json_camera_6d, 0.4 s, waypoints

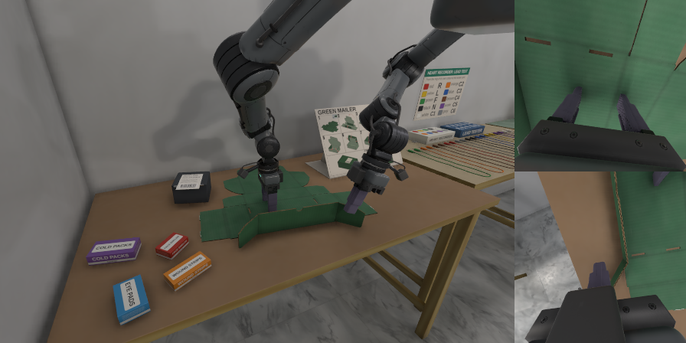R 258 101 682, -33 89 31, -24 -40 88, 0. L 41 106 846, 5 91 42, -23 -40 89, 65. Base. Camera 461, -1 -91 -41
{"right": {"position": [0.258, 0.101, 0.682], "rotation": [-0.913, -0.213, -0.347, -0.242, -0.400, 0.884], "gripper": 0.000}, "left": {"position": [0.041, 0.106, 0.846], "rotation": [-0.972, 0.143, -0.185, -0.228, -0.399, 0.888], "gripper": 0.065}, "base": [0.000, 0.000, 0.000]}

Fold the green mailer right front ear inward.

{"right": {"position": [0.290, 0.122, 0.720], "rotation": [-0.796, -0.079, -0.600, -0.512, -0.441, 0.737], "gripper": 0.000}, "left": {"position": [0.045, 0.117, 0.846], "rotation": [-0.974, 0.151, -0.169, -0.217, -0.404, 0.889], "gripper": 0.066}, "base": [0.000, 0.000, -0.001]}
